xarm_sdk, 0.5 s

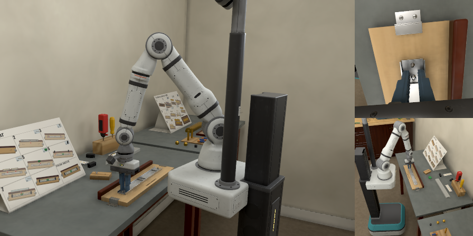R 334 251 36, 0 0 -100, 98 22 0, 13. Base. Camera -566 1136 587, 58 -79 -20, -80 -59 3
arm.set_servo_cartesian([333.7, 250.8, 35.7, -179.8, 0.1, 102.7])
arm.set_gripper_position(98)
base.move(0.0, 0.0, 0.0)

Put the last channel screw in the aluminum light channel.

arm.set_servo_cartesian([396.6, 237.3, 86.6, -179.8, 0.1, 102.7])
arm.set_gripper_position(183)
